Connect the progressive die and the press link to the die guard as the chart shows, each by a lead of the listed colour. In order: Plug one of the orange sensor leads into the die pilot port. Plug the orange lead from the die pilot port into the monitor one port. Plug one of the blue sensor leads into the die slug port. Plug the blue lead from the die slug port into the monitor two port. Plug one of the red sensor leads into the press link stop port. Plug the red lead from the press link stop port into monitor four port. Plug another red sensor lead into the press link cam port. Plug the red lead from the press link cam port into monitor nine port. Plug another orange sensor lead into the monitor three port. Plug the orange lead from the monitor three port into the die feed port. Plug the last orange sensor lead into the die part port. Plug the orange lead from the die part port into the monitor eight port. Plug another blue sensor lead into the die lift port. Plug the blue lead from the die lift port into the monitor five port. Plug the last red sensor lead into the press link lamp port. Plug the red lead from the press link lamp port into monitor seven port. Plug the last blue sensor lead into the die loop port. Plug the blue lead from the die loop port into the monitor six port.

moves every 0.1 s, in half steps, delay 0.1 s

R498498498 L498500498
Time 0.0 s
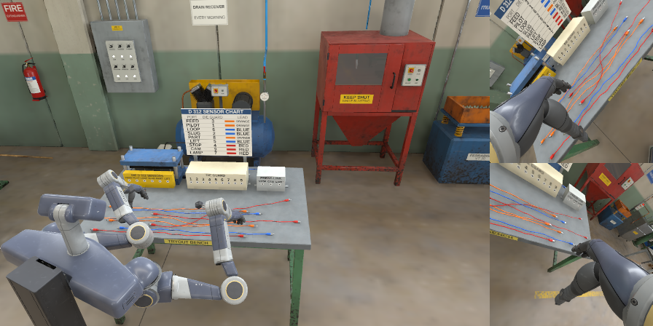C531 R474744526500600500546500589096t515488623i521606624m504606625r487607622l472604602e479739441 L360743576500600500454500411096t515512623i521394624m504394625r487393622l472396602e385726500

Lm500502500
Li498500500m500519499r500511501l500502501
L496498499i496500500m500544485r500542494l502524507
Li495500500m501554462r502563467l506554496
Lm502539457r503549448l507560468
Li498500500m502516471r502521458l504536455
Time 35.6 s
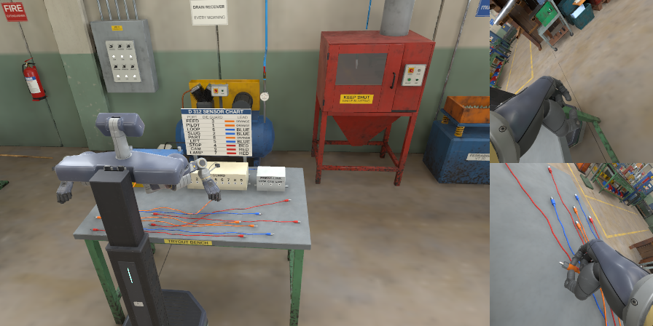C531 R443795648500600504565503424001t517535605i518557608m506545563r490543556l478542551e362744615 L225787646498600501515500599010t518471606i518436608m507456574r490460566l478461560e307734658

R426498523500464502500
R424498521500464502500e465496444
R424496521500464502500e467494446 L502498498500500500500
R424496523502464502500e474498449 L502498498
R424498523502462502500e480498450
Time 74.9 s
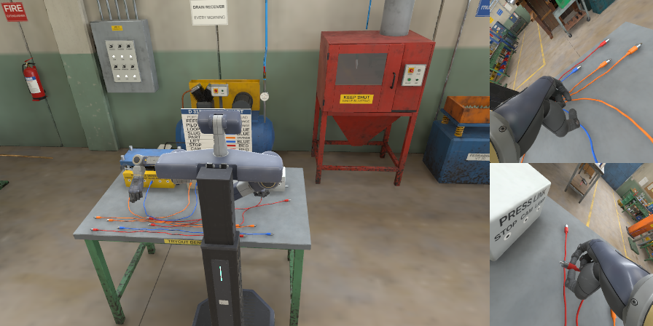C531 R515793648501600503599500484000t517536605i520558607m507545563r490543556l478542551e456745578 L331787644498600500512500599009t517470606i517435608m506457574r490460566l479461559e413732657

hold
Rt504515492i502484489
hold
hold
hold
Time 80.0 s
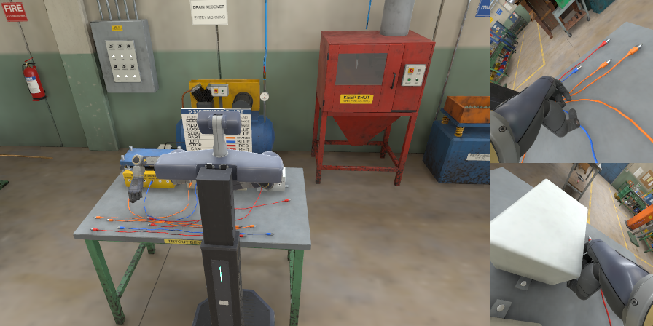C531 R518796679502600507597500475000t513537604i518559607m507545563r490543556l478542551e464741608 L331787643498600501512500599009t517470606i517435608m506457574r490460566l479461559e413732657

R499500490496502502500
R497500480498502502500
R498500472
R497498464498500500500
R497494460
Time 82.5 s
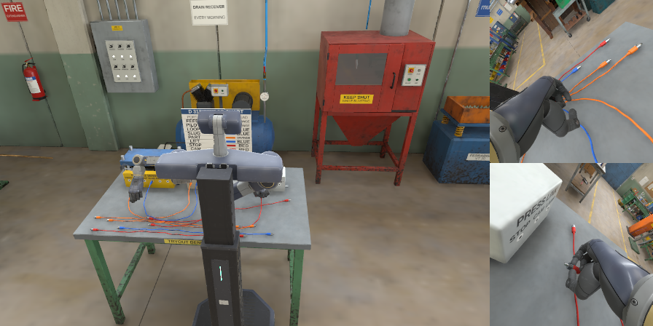C531 R516801657501600503599500483000t515537604i518559607m507545563r490543556l478542551e459747586 L331787644498600500512500599009t517470606i517435608m506457574r490460566l479461559e413732657

R505534520e508506519
R503526506
R500522498t502512494i503487493
R502514498t501504498i501495498
Rt500499500i500501500
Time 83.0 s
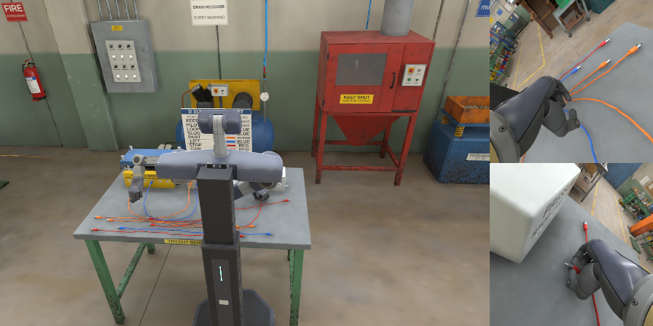C531 R516808659501600503599500483001t514536605i518559607m507545563r490543556l478542551e461749588 L331787644498600501512500599009t517470606i517435608m506457574r490460566l479461559e413732657

R502500498t501498501i500502500
Rt501497502i500503500
Rt501498501
hold
Rt500499499
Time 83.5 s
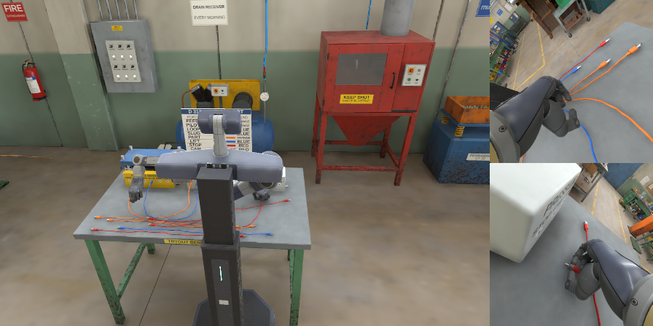C531 R516808659500600503599500483005t515533606i518562607m507545563r490543556l478542551e461749588 L331787644498600500512500599009t517470606i517435608m506457574r490460566l479461559e413732657

Rt500500499
hold
Ri499500500
R501500494500498500500
R503502490500496500500
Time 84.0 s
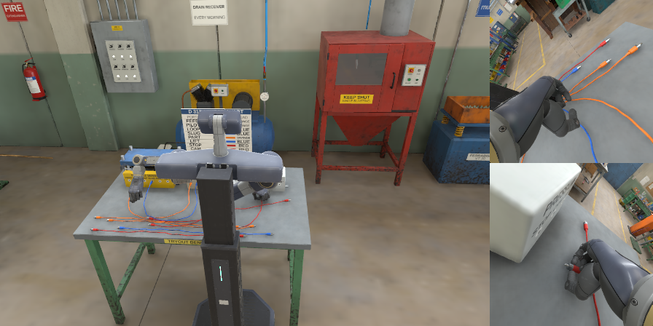C531 R516808659501600503599500484005t515533605i518562607m507545563r490543556l478542551e461750588 L331787644498600500512500599009t517470606i517435608m506457574r490460566l479461559e413732657

R502504486500494500500
R500506486
R501504492498498502500
R501504496
hold
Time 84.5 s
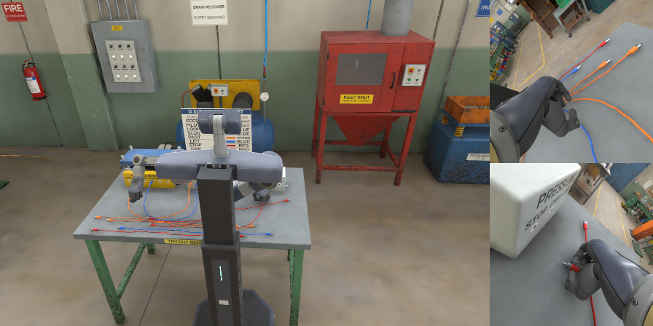C531 R517808657500600503599500487005t515533605i518561606m507545563r490543556l478542551e461750585 L331787644498600500512500599009t517470606i517435608m506457574r490460566l479461559e413732657

R501504496500500500500t502503501i500498502m500498512r500497510l501497509
Ri500497502
Rt502499501i500502501
R500506498t502506497i501496497m500501500r500500501l500500501
Rt502513493i502489494m500500497r500500497l500500498
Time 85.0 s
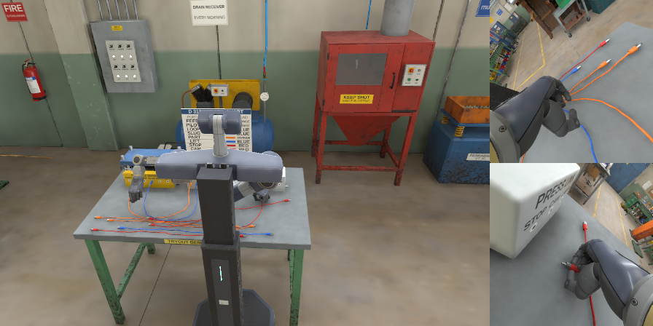C531 R517808657501600503599500487002t517535605i519560606m507543574r490540566l479539559e461750585 L331787644498600500512500599009t517470606i517435608m506457574r490460566l479461559e413732657

Rt503518490i503484491l501500497
Rt502516491i503485492m500500497r500500497
Rt502516491i503485492m500500497r500500497l501501497
Rm500500497
Rm500500497r500500497l500500498
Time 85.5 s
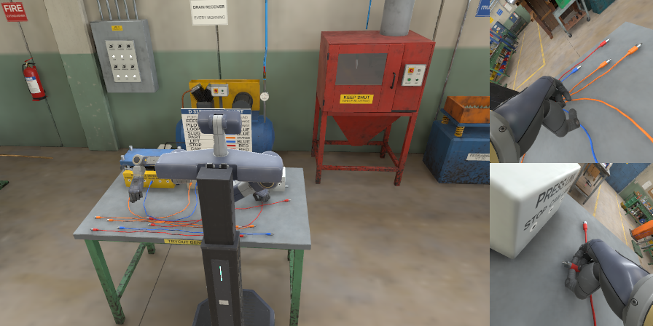C531 R517808657501600503599499487000t517537604i519559605m507543569r490540561l479540555e461750585 L331787644498600500512500599009t517470606i517435608m506457574r490460566l479461559e413732657

Rm500500497r500501497l500500498
hold
R502500498500500500500m500500497r500501498l500501498
hold
hold
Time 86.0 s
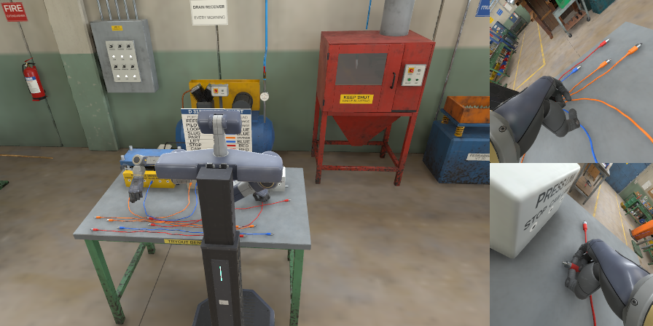C531 R517808657501600503599499487000t517537604i519559606m507543564r490541557l479540552e461751585 L331787644498600500512500599009t517470606i517435608m506457574r490460566l479461559e413732657

Ri503484491m500501499r499501499l500501499
Rt502513493i502486493
Rt501506497i501494497r500501500
Rt500499500i498500500m500499501r501499501l500499501
Rt501498500i496502500
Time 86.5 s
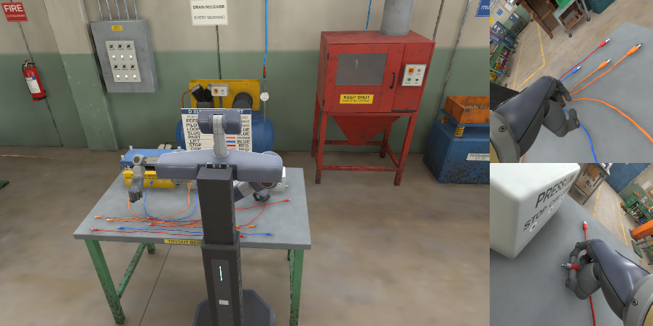C531 R517808657501600503599499487001t516536605i520560606m507544563r490542557l478541551e461751585 L331787644498600500512500599009t517470606i517435608m506457574r490460566l479461559e413732657

Rt501497501i499503500
Rt500496501i499504500
Rt500493500i498509501m500500504r500499502l501500502
Rt500489501i497510501m500500506r499501504l500500503
Rt501489502i498509502m500500506r499500505l500499503
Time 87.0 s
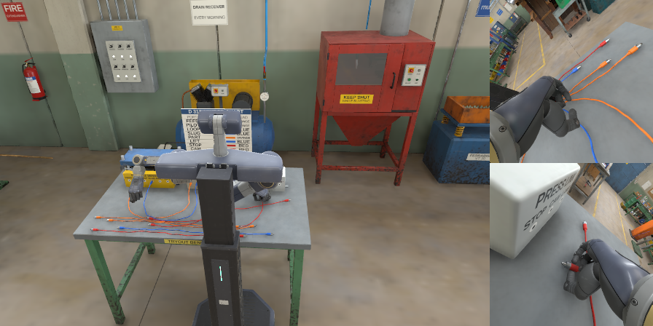C531 R517808657501600503599499487013t516528605i517568606m507543568r491540560l478540554e461751585 L331787644498600500512500599009t517470606i517435608m506457574r490460566l479461559e413732657

Rt501491502i498506502m499500505r500499504l501498503
Rt501498502i499502502m499500504r500499505l501499505
R500496498t500503501i500497501
R500488498500500502500i500496500
R498472488t501505500i501495500
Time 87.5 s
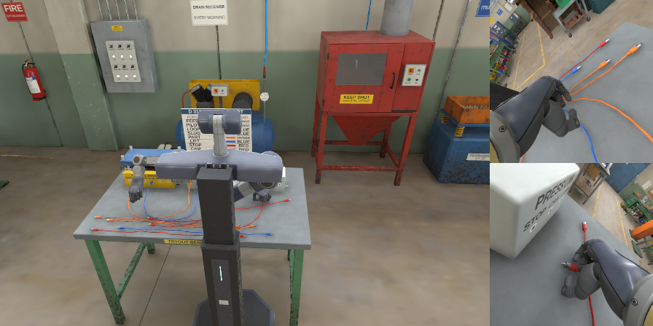C531 R517807657500600503599500487017t517524607i517570608m506543574r490540566l479539560e461750585 L331787644498600500512500599009t517470606i517435608m506457574r490460566l479461559e413733657

R497456476i501495500
R497462474
R499478480t500502499
R502490488i500499500
R501496494t499499499i500498499
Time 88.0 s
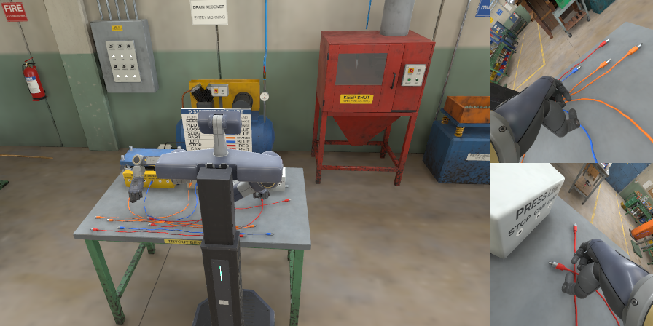C531 R516799652500600503599500487010t518529606i518565608m506543574r490540566l479539560e458748581 L331787644498600500512500599009t517470606i517435608m506457574r490460566l479461559e413732657

R501498496t500506497i501491496m500500498r500501498l500501498
Rt500501500i500499500m500501501r500501500l500501500
Ri499502501l500500501
Ri499504502r500500501
hold
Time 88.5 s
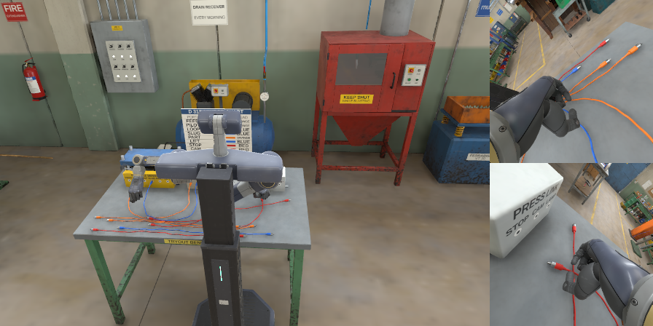C531 R516799652500600503599500487008t517530606i518563607m506544574r490541566l479539560e458748580 L331787644498600500512500599009t517470606i517435608m506457574r490460566l479461559e413732657

hold
R502502502500496500500
R505508505500490500500
R509516509500484500500
R509522511500480500500e506510499
R507526509500484500500
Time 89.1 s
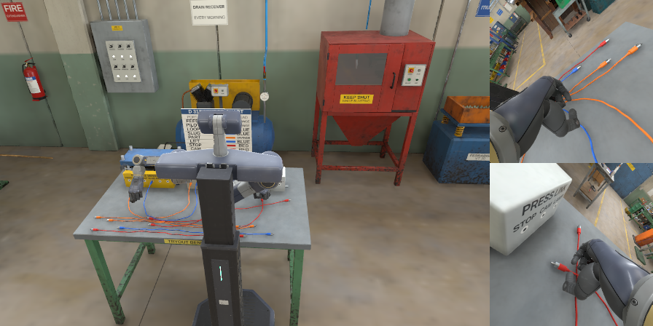C531 R517802654500600502600500498009t517530606i518564608m506544575r490541566l479539560e460750580 L331787644498600500512500599009t517470606i517435608m506457574r490460566l479461559e413733657

R505528505500492500500
R504528499500496500500
R502522498
R502512498
R500506498
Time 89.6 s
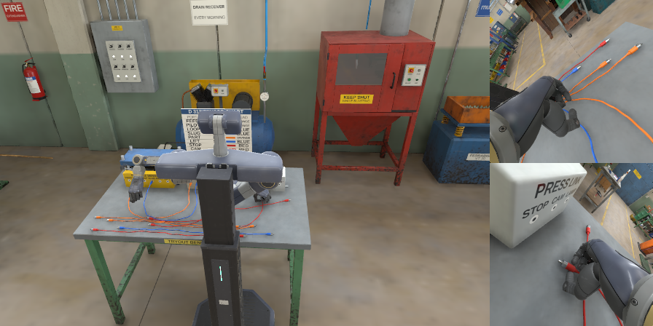C531 R518808655500600503600500502009t517530606i518563607m506544575r490541566l479539560e461753579 L331787644498600501512500599009t517470606i517435608m506457574r490460566l479461559e413733657

Rt500500501i500501501
Rt500504501i500497501
Ri500496501
Rt500504501
Rt500503500i500496501
Ri500496501
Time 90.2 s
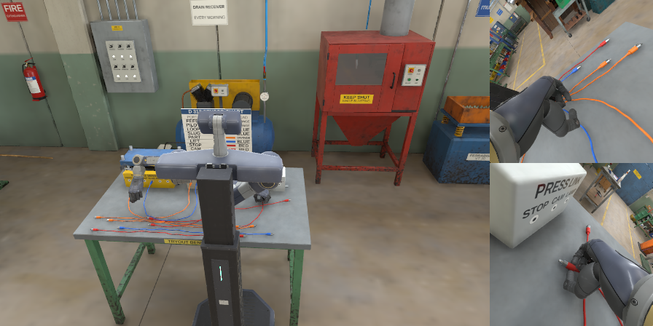C531 R518808655500600503600500502004t517533606i518561607m506544574r490541566l479539560e461753579 L331787644498600500512500599009t517470606i517435608m506457574r490460566l479461559e413733657

Rt500500499i500498499l500500499
Rt502508495i502491495m500500497r500500497l500500497
Rt502515491i503485491l501500497
Rt502517490i503484491m500500497r500500497
Rt502517491i503484492m500500497r500500497l501501497
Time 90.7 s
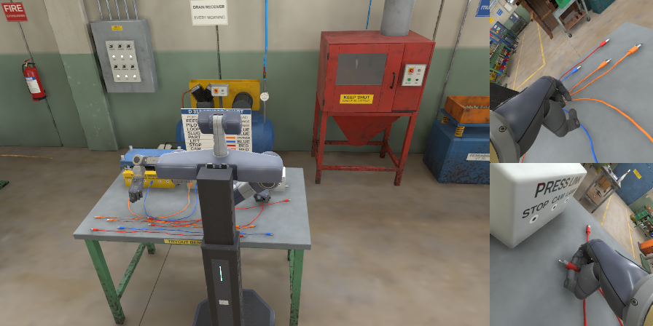C531 R518808655500600502600500502001t518535604i520558605m506544572r490540564l479539557e461753579 L331787644498600500512500599009t517470606i517435608m506457574r490460566l479461559e413733657

Rm500500497r500500497
Rm500500497r500500497l500500498
Rm500500497r500500497l500500498
hold
R501496496m500500497r500501497l500501498
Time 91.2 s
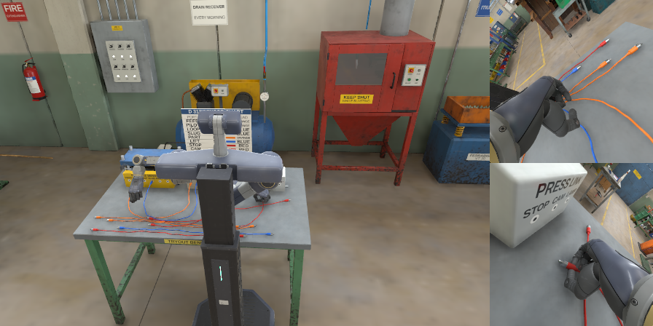C531 R518808655500600503600500502000t517536605i519558606m506544567r490540560l479540554e461753579 L331787644498600500512500599009t517470606i517435608m506457574r490460566l479461559e413733657

R501484496
R502464498t503517490m500500497l500501498
R501448496500502500500i504484490m500501498r499501499
R496446486502510500500
R493450477502518500500e482472500
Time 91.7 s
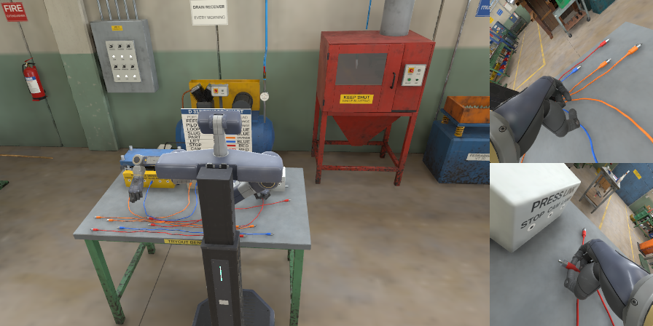C531 R517800654500600502600500501001t518536605i518558607m506545563r490542556l478541551e459749579 L331787644498600500512500599009t517470606i517435608m506457574r490460566l479461559e413733657

R492466473500520500500
R495484474500520500500r500501499l500501500
R498494482502514500500
R499496490500506502500
R499498494500504500500
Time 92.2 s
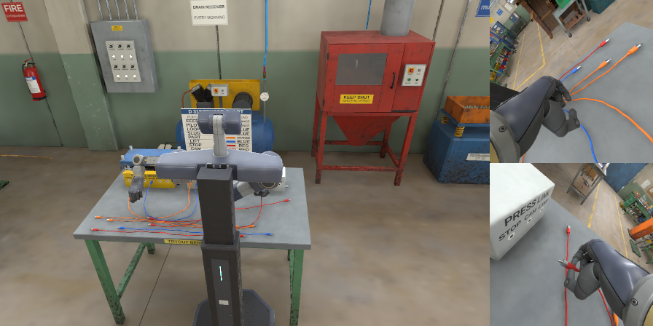C531 R516793649501600504599500485001t518536605i518558607m506545563r490543556l478542551e457746578 L331787644498600500512500599009t517470606i517435608m506457574r490460566l479461559e413733657

R499498496500502500500
hold
hold
hold
R504502512
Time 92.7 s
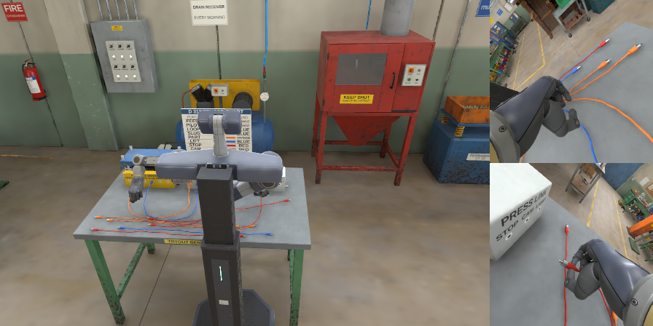C531 R515793649500600503599500484001t518536605i518558607m506545563r490543556l478542551e456745578 L331787644498600500512500599009t517470606i517435608m506457574r490460566l479461559e413733657

R506502528
R508504547
R508506565e508492565
R508508565e512490565
R509508557502498500500e515496553
